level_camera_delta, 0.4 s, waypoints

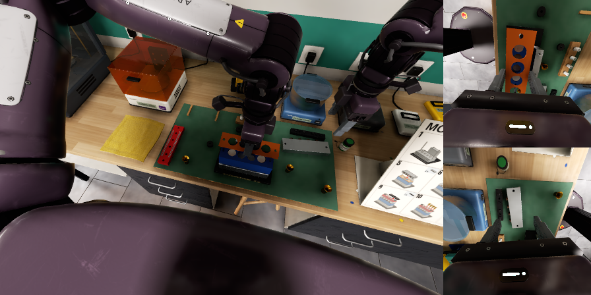R 338 414 336, 0 100 0, -11 0 -99, 70. L 78 427 267, 0 100 0, 25 0 97, 49. Base. Camera 1360, 0 86 51, 100 0 0

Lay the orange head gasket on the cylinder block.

R500500500 L500504500501500500490 B500501500
